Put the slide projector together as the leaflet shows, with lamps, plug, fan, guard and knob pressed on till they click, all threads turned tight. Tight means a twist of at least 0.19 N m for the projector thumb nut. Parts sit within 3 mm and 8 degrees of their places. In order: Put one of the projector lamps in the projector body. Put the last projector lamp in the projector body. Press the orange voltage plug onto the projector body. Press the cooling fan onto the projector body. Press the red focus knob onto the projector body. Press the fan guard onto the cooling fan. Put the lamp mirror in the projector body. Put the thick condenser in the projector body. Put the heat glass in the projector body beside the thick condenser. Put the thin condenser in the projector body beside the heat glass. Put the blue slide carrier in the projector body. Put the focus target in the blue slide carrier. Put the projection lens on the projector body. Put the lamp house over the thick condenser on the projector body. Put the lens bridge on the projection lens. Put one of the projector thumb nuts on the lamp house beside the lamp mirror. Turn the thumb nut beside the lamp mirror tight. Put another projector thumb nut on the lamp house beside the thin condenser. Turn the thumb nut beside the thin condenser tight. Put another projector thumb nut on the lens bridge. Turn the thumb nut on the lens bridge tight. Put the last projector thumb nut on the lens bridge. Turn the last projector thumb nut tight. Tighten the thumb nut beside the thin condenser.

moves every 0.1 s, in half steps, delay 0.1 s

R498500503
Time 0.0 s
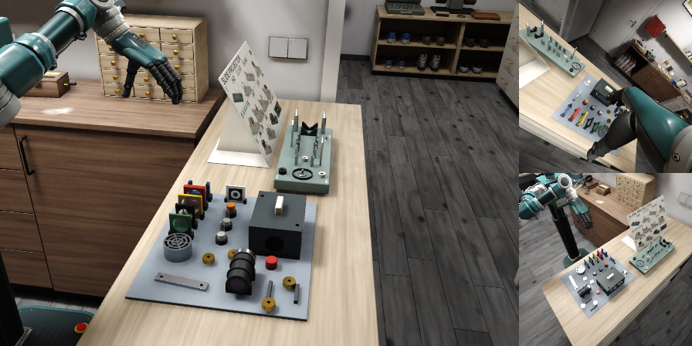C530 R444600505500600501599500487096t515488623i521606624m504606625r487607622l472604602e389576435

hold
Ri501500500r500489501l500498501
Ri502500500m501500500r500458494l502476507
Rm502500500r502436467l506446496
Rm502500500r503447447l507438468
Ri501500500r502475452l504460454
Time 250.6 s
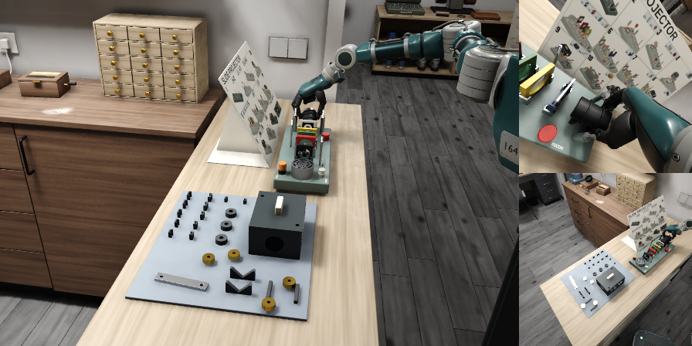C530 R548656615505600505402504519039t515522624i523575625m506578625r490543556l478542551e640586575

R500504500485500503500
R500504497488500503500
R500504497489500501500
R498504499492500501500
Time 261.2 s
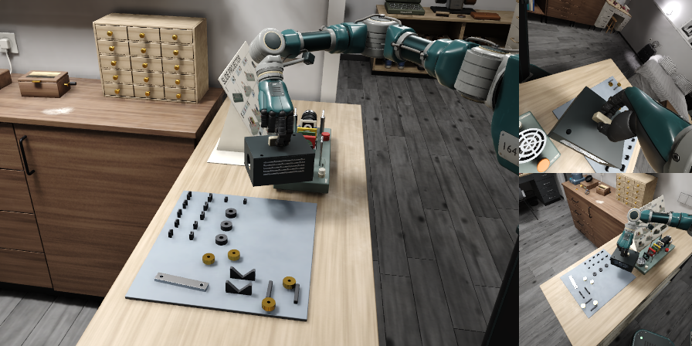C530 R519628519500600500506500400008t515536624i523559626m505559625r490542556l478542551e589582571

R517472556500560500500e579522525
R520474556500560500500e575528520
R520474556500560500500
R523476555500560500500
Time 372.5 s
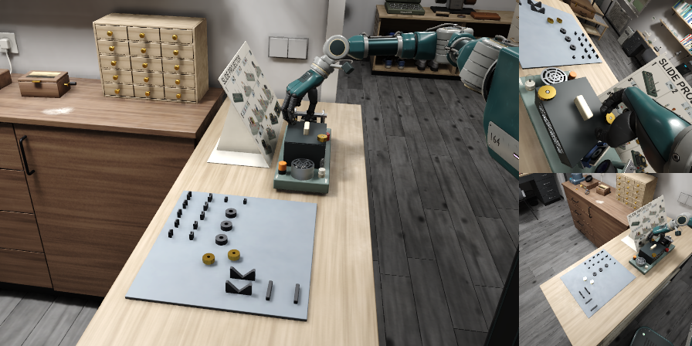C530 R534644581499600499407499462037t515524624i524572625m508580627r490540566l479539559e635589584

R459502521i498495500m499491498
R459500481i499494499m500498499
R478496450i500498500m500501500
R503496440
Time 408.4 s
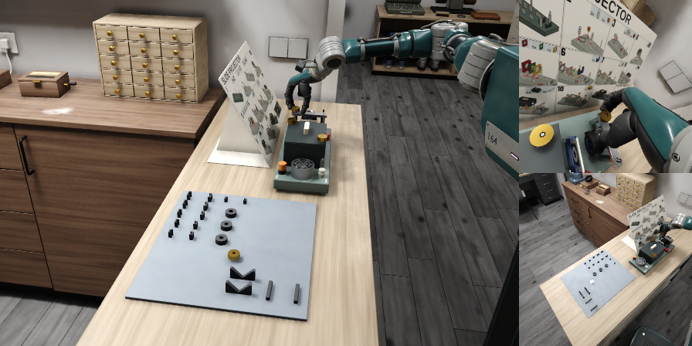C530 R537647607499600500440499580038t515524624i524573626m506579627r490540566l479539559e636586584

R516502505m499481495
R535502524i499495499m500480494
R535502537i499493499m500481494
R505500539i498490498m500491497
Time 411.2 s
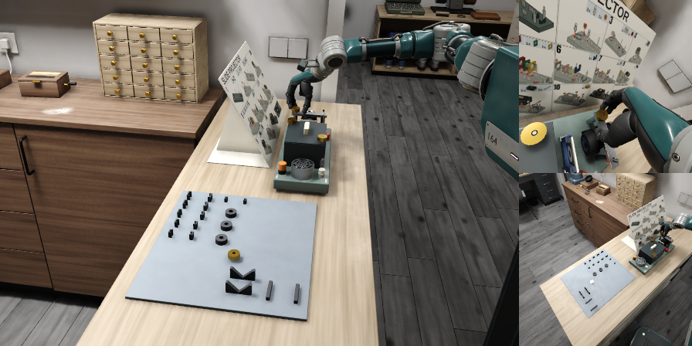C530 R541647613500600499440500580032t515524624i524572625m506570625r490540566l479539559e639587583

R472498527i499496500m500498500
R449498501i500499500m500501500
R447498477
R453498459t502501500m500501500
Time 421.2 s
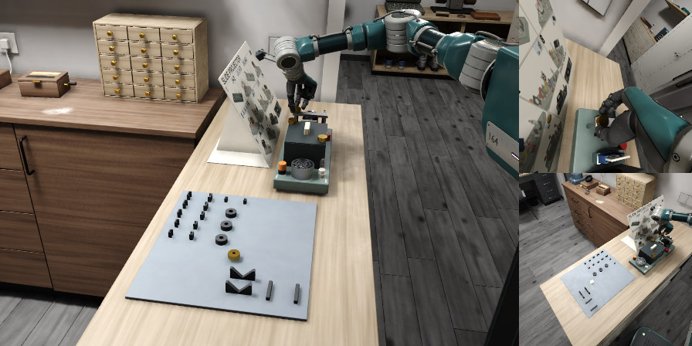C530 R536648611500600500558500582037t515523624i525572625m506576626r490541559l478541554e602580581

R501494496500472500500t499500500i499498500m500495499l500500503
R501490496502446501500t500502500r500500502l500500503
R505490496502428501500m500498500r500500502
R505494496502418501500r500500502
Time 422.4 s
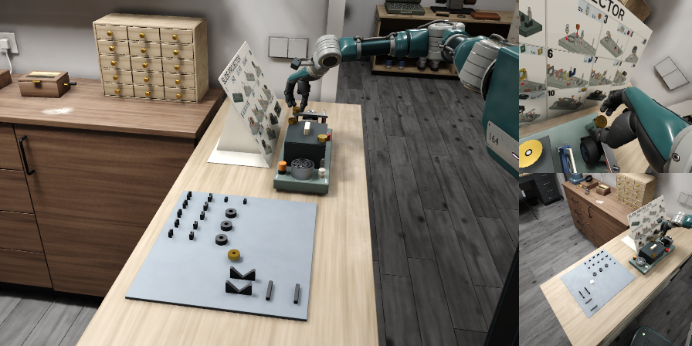C530 R536646610500600500441500580033t515523624i524570625m506570625r490541566l479539559e634587584

hold
hold
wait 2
Rt500502500i500498500m500497500
Rt500504500i500496500m500495500
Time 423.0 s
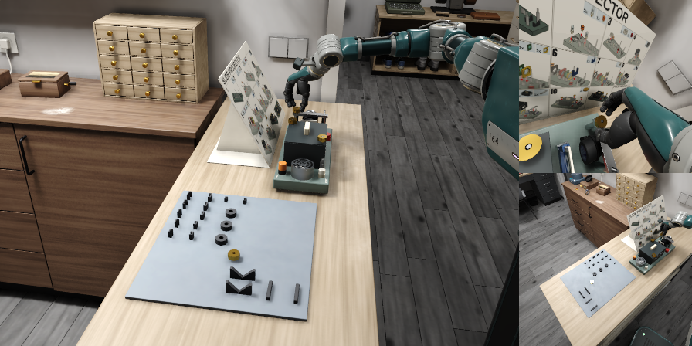C530 R536646610500600500441500580032t515523624i524570625m506570625r490541566l479539559e634587584

hold
Rt500504500i500496500m500495500
Rt500504500i500496500m500495500
Ri500496500m500495500
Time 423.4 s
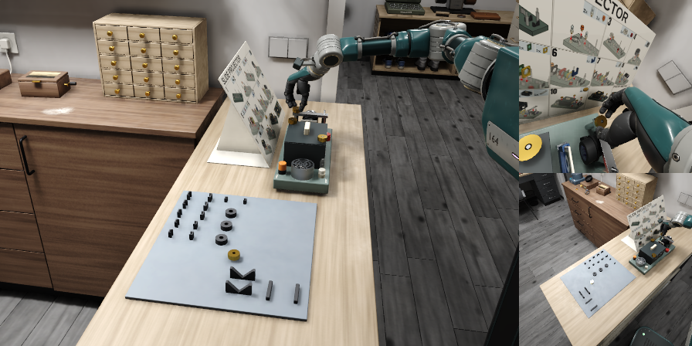C530 R536646610500600500441500580021t515528624i524564625m506563625r490541566l479539559e634587584

Rt500499500i500496500m500498500
Ri500496500m500501500
Ri500496500
Rt501505499i500499500m500496499
Rt502516496i499494498m500491497r500500498l500500498
Rt502518495i499493497m500490496r500500497
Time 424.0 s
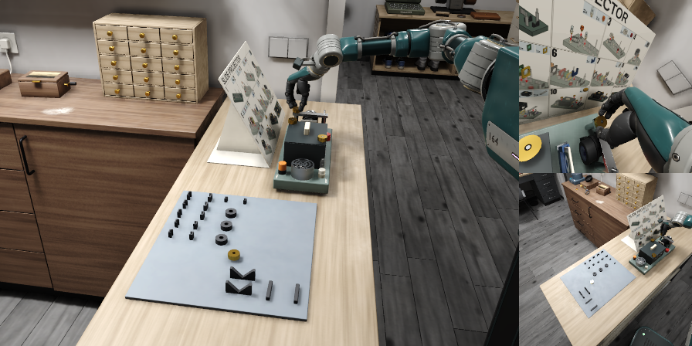C530 R536646610500600500441500580015t515530624i524560625m506561625r490541565l479539558e634587584

Rt501514497m500493497l501500497
Rt500504499i500499499m500495498r500500497
Rt500505499r500500497l500500498
Rt500506498i499499499m499494497l500500498
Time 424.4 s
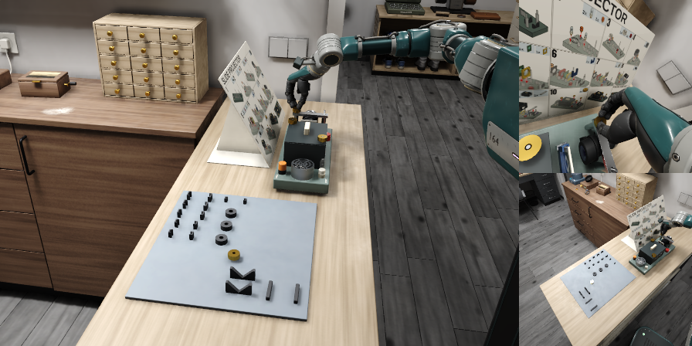C530 R536646610500600500441500581009t516535623i523558624m506561625r490540561l479539555e634587584

Rt500507498i499498500r500501498l500501498
R501504498t501508498m499493497
R502508501t501509497i499497499
R503514502t501510497m500492497
R503520502t501512496i500496499r500501499
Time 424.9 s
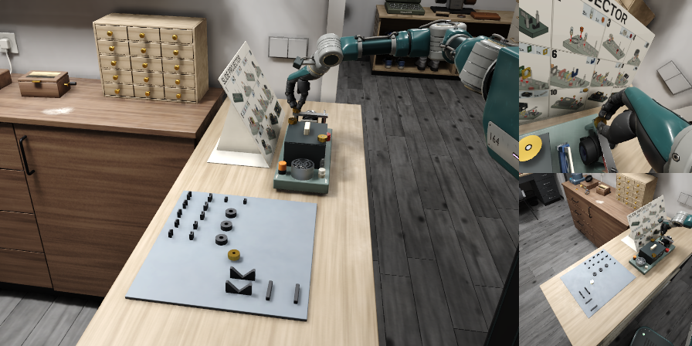C530 R536646610499600500440500580009t515535623i523558624m506561625r490541560l479540554e634587584

R503524502t502513495m500491496l500500499
R503524502500514497500
R503524502500528497500t502515495i499495498m500490496r500500499
R502524501500542497500
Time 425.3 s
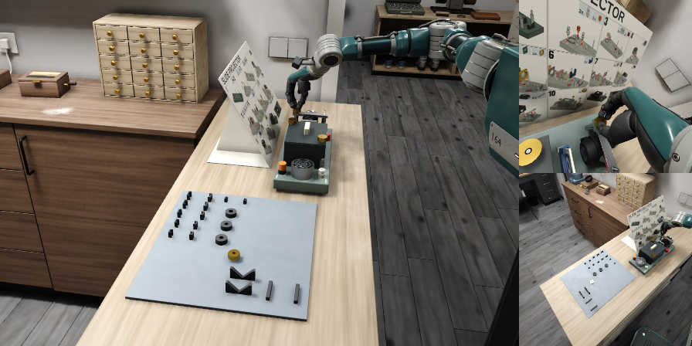C530 R536646610499600500448500586009t514535622i523556624m506561625r490542559l479540553e631586584

R504524501500554497500t503517494i499495498r500500499l500501499
R504524501500560497500t505518493m499489495
R506524502500562497500t507519493i498495498m499488495r499501499
R507524500498566496500t508520493i498495498m499487495r499501499l500500499
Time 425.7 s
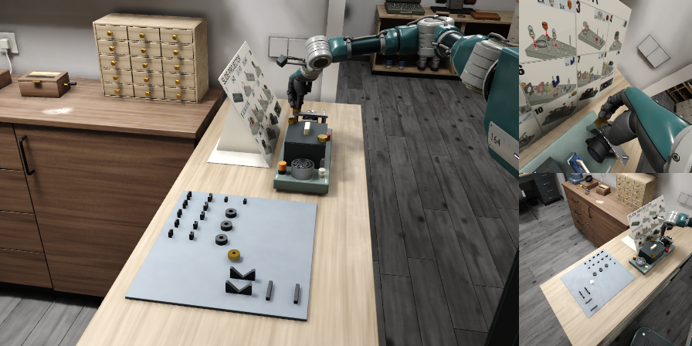C530 R535646611498600500492500600007t507535622i523554623m506561624r490542558l478541552e622583584

R507524500498568496500t510518494i499497499m499488496
R508524499498568496500
R510522497500566497500t512519493i499496498r500500499
R507522498500564497500t513519493m499487495
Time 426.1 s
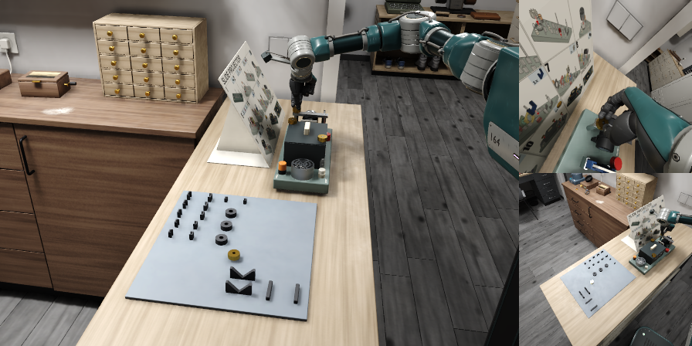C530 R535646611499600500538500592006t503537621i523553623m506562624r490543557l478541552e609580583

R508522496498558499500
R508520496498538499500
R509520494
hold
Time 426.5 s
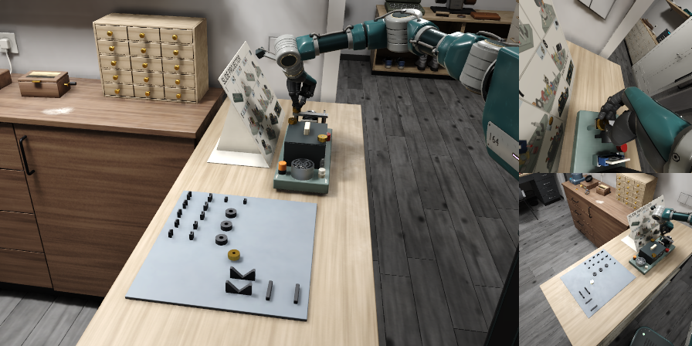C530 R535646612499600500557500582004t500538620i523552622m505562624r490543557l478541551e602579581

hold
R509508494t516515496i499499500m500488496
R509500494t514504501i500507502m501497499r500498502l501499503
R509498494t512490504i501515503m501506501r500498507
R508498493t513484504i501518503m501510501r500499505l501498507
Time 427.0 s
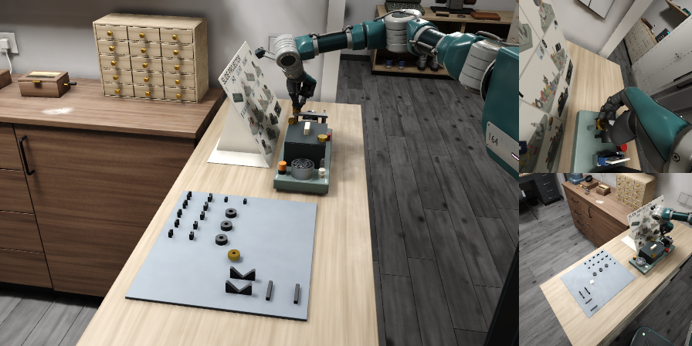C530 R536646611500600500557500582008t505537621i523557623m506562624r490541559l478540553e603580581

Rt512483504i501517503m500511502r500500504
Rt510484503i500507501m500506501r500500502
Rt505492501r500500502l500500502
Rt500499500r500500502
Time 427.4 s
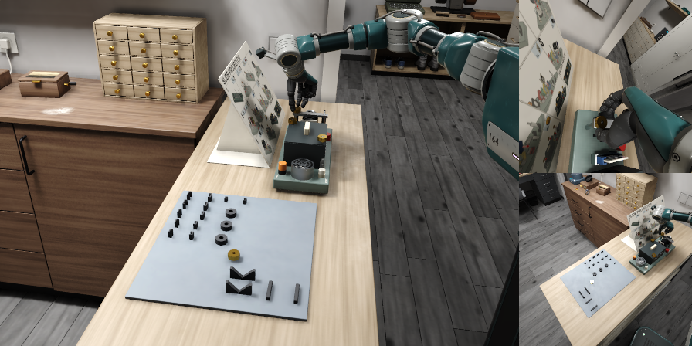C530 R536646611500600500558500582038t518519625i524572626m506572625r490541564l479539559e602579581

Rt497503500r500500502
Rt497503500
R502488497t499501500
R499468494500498500500
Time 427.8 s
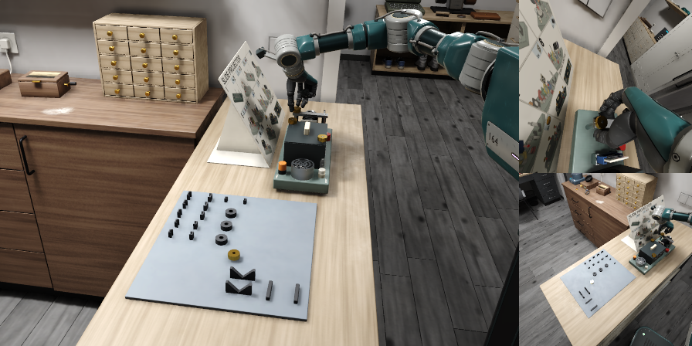C530 R536645611500600500558500582036t515521625i524572625m506572625r490541565l478539559e603579581

R490454480500490500500
R477452455500480500500
R459466431500470500500
R447488414500462500500
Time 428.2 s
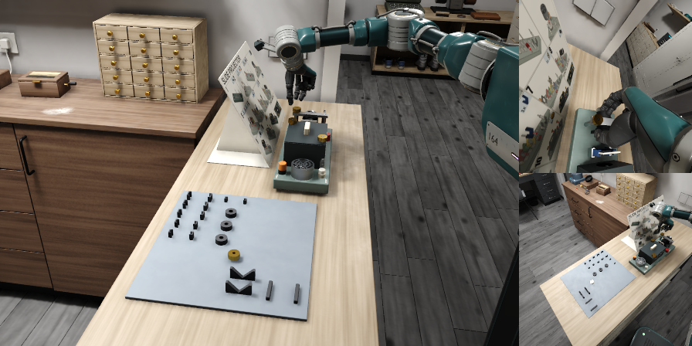C530 R532637605499600500549501587036t515521625i524572625m506572625r490541566l478539559e602578581

R442504408501456498500
R442510405502456501500
R443510406502456501500e457478480
R445510405500456500500
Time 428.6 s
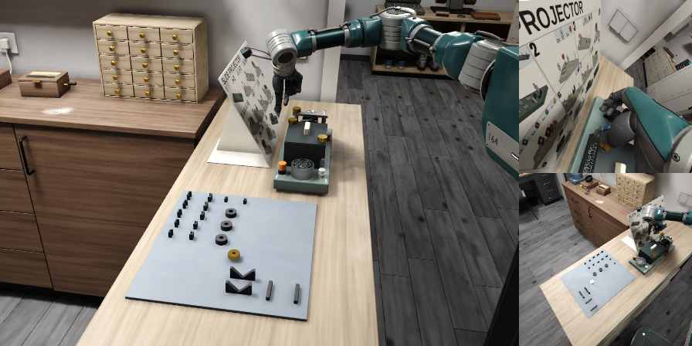C530 R517639583500600500515500599036t515521625i524572625m506572625r490541566l478539559e593576578

R445506405499456502500
R449512403499456502500
R453512401500454500500
R457512399500454500500e453494472
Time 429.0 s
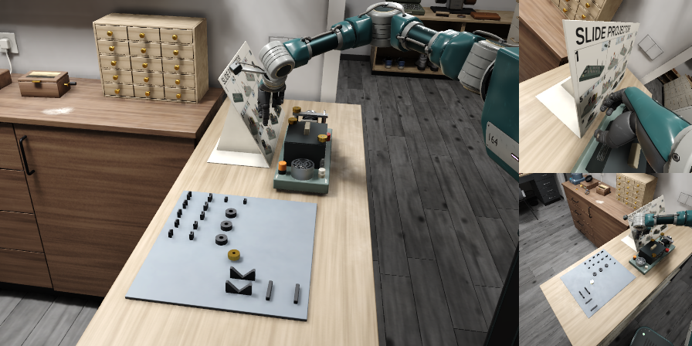C530 R506641562500600500482500598036t515521625i524572625m506572625r490541566l478539559e583574573

R459512398499454502500e456492472
R463512396499454502500e459494471
R467512394500456503500e457496467
R470514394502456501500
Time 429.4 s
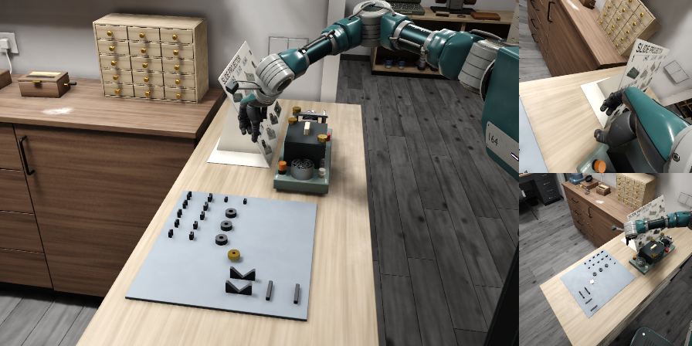C530 R498644543500600500454500589036t515521625i524572625m506572625r490541566l478539559e574572566

R476514393500454500500
R480516391499454502500
R487516392499454502500e462500464
R491516390500456500500
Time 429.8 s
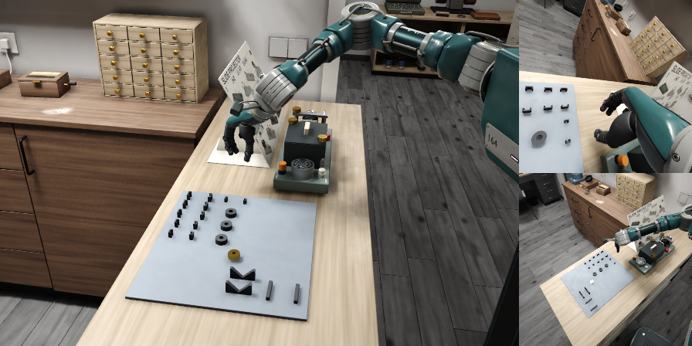C530 R492648518500600500424500565036t515521625i524572625m506572625r490541566l478539559e566572559

R497516389500456500500
R502520388499456502500
R504518390499456502500e468508460
R505518391500456500500e467502454
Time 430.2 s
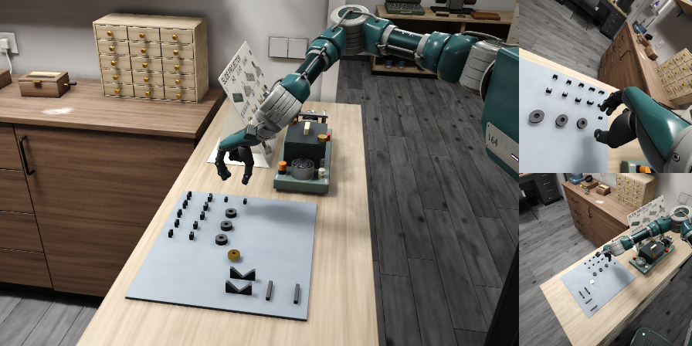C530 R491652497500600500409500541036t515521625i524572625m506572625r490541566l478539559e558574550

R504518390502456501500
R504518390499458502500
R506518394499460502500e470512450
R504520402499462502500e473508449
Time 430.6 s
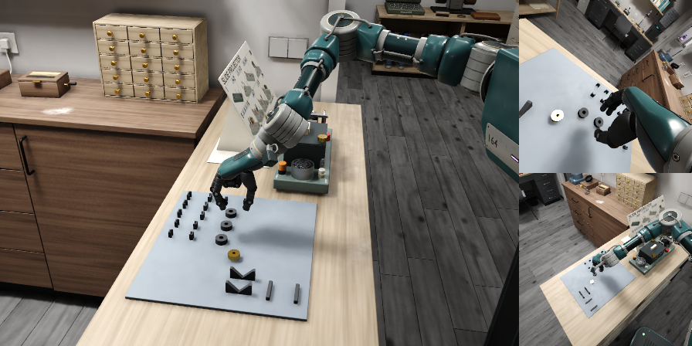C530 R491656471500600500400500506036t515521625i524572625m506572625r490541566l478539559e551576538

R505528421500468500500
R504536448500480500500
R502534474499490502500
R502528491499496502500
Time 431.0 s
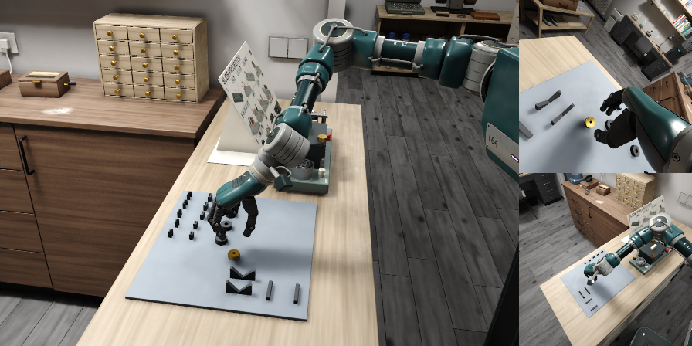C530 R492663459500600500401500490036t515521625i524572625m506572625r490541566l478539559e547580531

R502516497
R502508497
hold
hold
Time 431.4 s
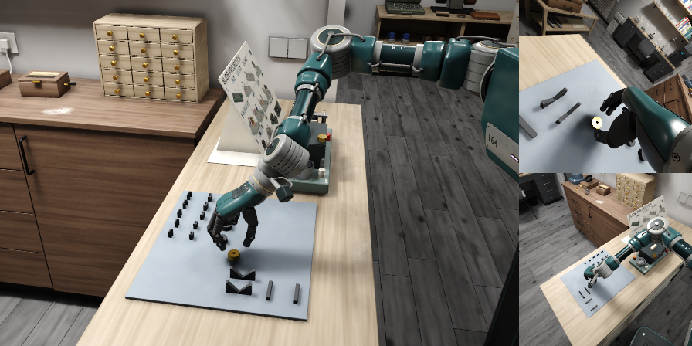C530 R492666458499600500401499489036t515521625i524572625m506572625r490541566l478539559e547581530

R503498500
hold
hold
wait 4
R502516497
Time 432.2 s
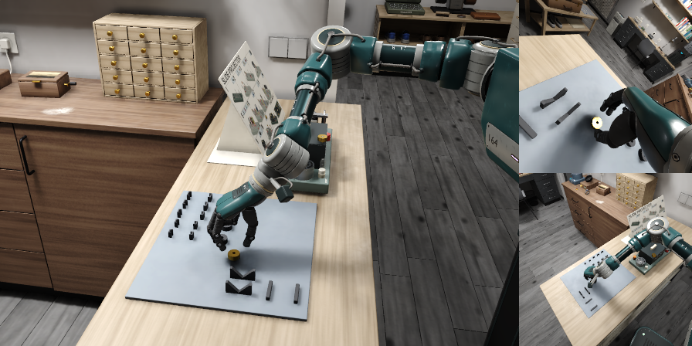C530 R492666459499600500401499489036t515521625i524572625m506572625r490541566l478539559e547581531

R504532495
R504534495
R502522497
R503512500
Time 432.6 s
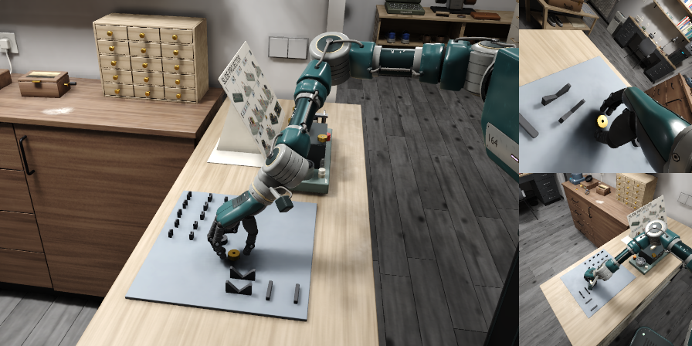C530 R492672458500600500401499489036t515521625i524572625m506572625r490541566l478539559e547586529

hold
hold
Rt500504500i500497500m500497500
Rt500506500i500495500m500495500
Rt500506500i500495500m500495500
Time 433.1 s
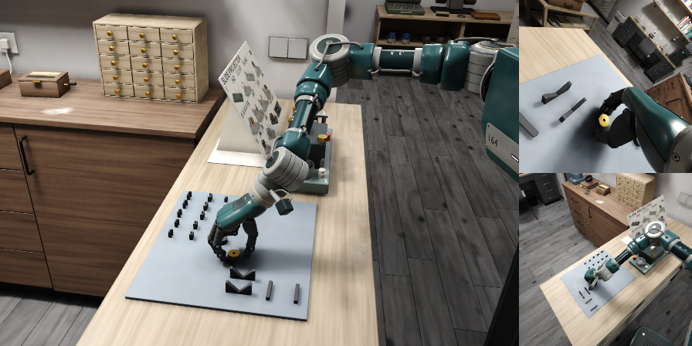C530 R492673458499600500401499489033t515523625i524571625m506571625r490541566l478539559e547586529

Rt500506500i500495500m500495500
Rt500506500i500495500m500495500
Rt500505500i500495500m500495500
Rt500500499i500494500m500499500
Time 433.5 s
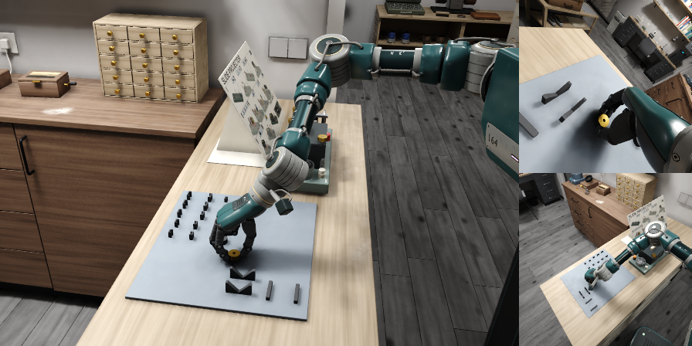C530 R492673458499600500401499489021t515529625i524564626m506565626r490541566l478539559e547586529

R502500497t500503499i500499500m500498499
Rt500509498i499497499m500496498
Rt501515496i499496498m500494497r500500497l501500497
Rm500494498
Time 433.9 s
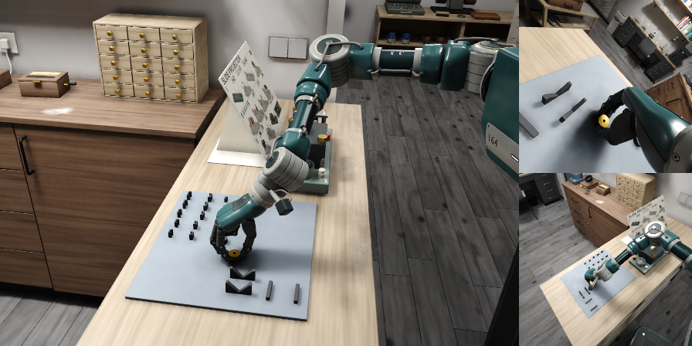C530 R492673458499600500401499489019t515529625i524563626m506565626r490541565l478539559e547586529

Rt501512497
Rr500500497l501501497
hold
hold
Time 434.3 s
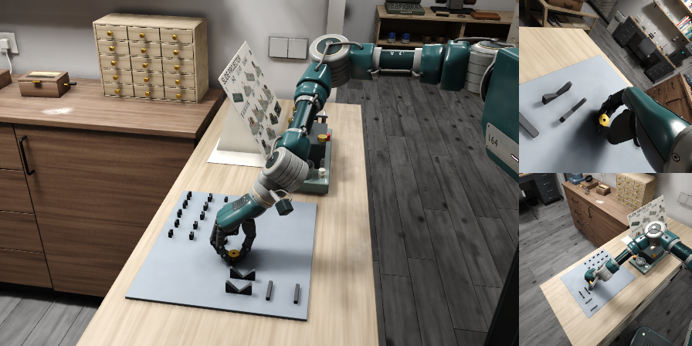C530 R492673458499600500401499489018t515530625i524563625m506565626r490541561l479540555e547586529

R503484500r500501497l500500498e498482499
R505470504e503478510
R513462523500498500500e511474531
R524464548501494498500t501512497i499494499r500501498l500501498
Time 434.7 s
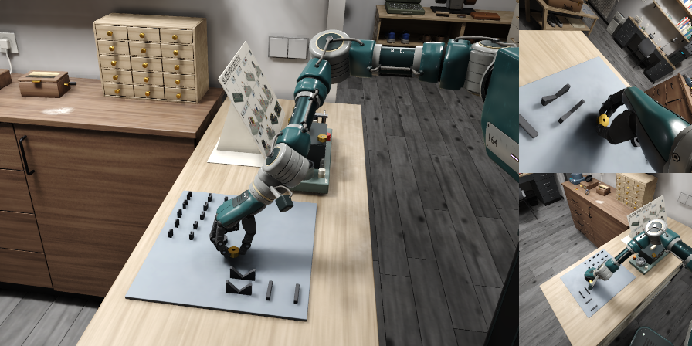C530 R492669459499600500401499489018t515530625i524563625m506565626r490541559l479540553e548582532

R532462570500492500500
R540462583500492500500i499494498m500493497r500501498
R543462588500490500500l500501499e561472592
R542462590500490500500t501514496i498494498m500492497r499501499e569472588
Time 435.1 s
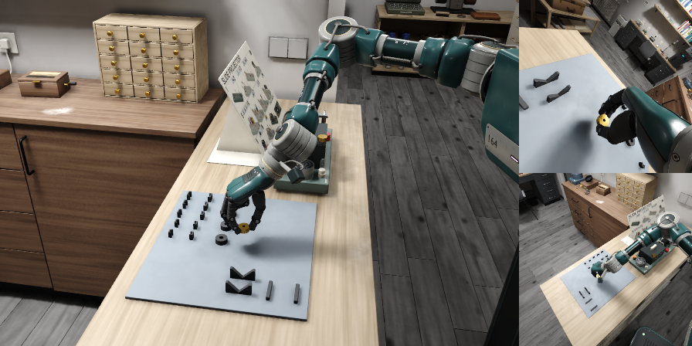C530 R499661475499600500401499483018t515530625i524562626m506565626r490542557l478541552e558576550

R542462590501490498500t502516495i498493498e575476583
R542462590501490498500e583484579
R542462590500490500500m499492497
R545464590500490500500e604512575
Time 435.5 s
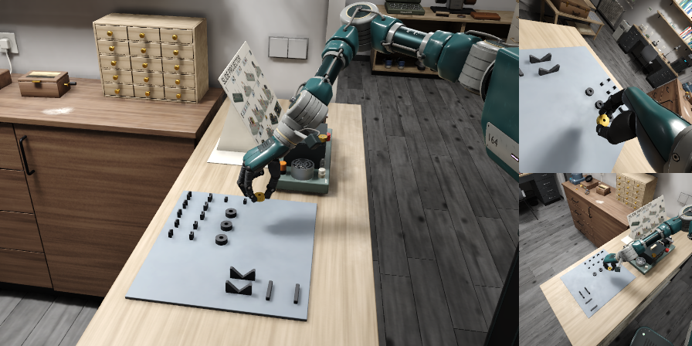C530 R508653495499600500403499476018t516531624i524563625m507565626r489543556l478542551e576573568

R544466591501488498500
R542466593501486498500
R541468592500484500500
R542470593500484500500
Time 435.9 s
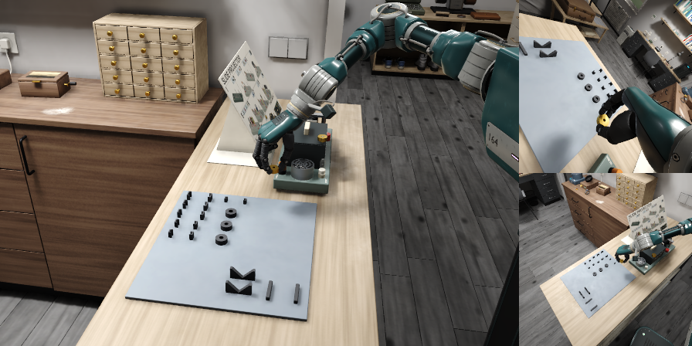C530 R518645517500600499406499465018t516531624i524563625m506565625r489543556l478542551e600577580

R542470593502484501500t501512497i499493498m500493498
R544472594503482500500t501514496m500492497
R544474594501480498500t501515496i499492498
R544476594500478500500
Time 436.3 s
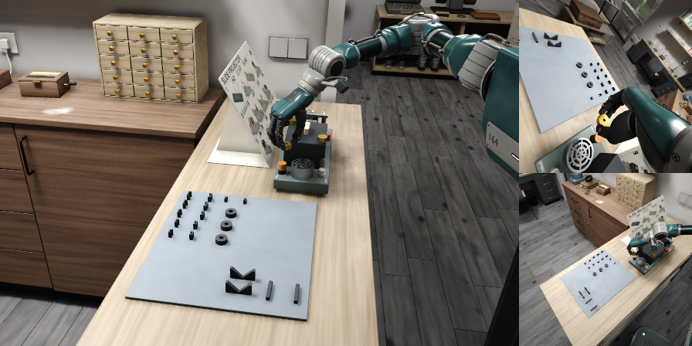C530 R527639538500600499411499454018t515531625i524563625m506564626r489543556l478542551e622585584

R543478596502476501500e565534497
R543480596503476500500e552534494
R544482594501474498500
R544484594501472498500
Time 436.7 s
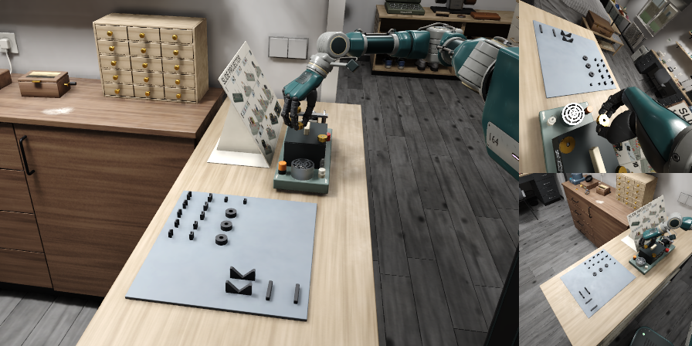C530 R536635559499600499421499439018t515531625i524562626m506564626r489543556l478542551e634591583

R544486597503472500500
R543488598503470500500
R543488598503470500500e492502501
R543488596503470500500e483500502
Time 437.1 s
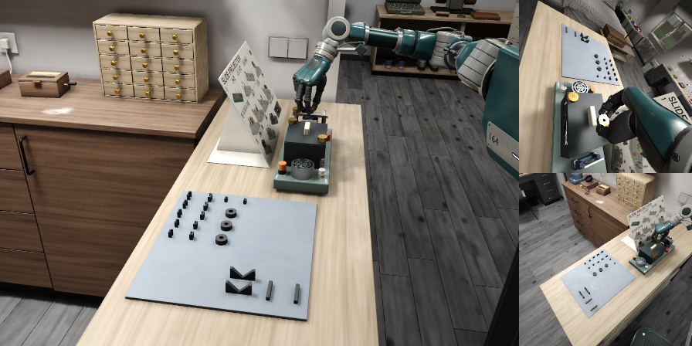C530 R544632577499600499434499425018t515531625i524562626m506564626r489543556l478542551e637593583

R543488596501470498500e475494503
R543490596502470497500
R539500588504472498500
R534512574504474498500
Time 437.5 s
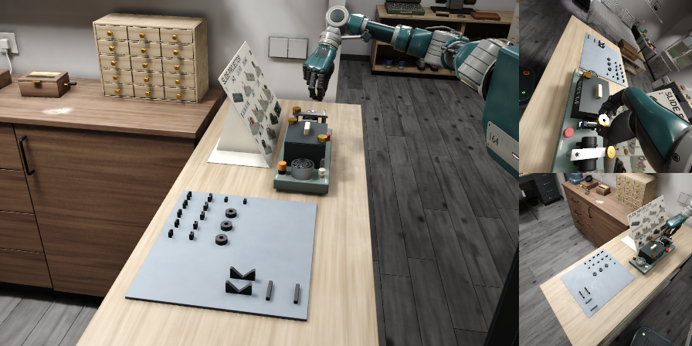C530 R554631600499600499454498411018t515531625i524562626m506564625r489543556l478542551e632591584

R522530547504484498500
R510542520
R502538504502498497500t500513496i499494498m500493498
R501524498t500511497i499495498m500494498
